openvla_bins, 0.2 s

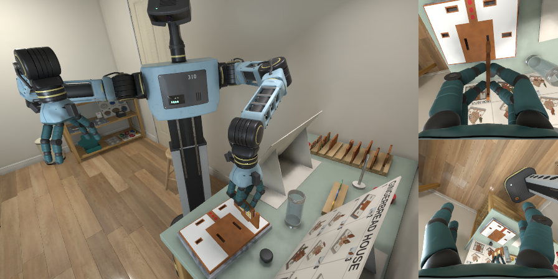R -379 18 568, 8 89 45, 27 -46 85, 112, tips 19 -66 131, 19 66 131, -19 66 131, -19 -66 131. L 105 179 581, 8 89 45, 87 -28 40, 2, tips 19 9 131, 19 -9 130, -19 -9 131, -19 9 131. Base. Camera 606, -8 -89 -45

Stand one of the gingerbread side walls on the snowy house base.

128 128 128 128 128 128 255 128 128 128 128 128 128 128 128 128 128 128 128 104 145 135 125 119 123 0 128 128 128 128 128 128 128 128 128 128 128 128 128 128 128
